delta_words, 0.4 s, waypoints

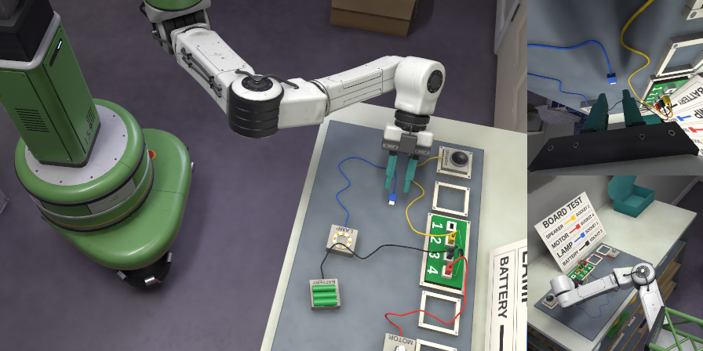R 264 1009 631, -15 77 -63, 97 -1 -24, 28. Camera 1075, -1 84 54, 100 2 0

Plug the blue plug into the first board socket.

R left 2 down 35 near 1 cw 3
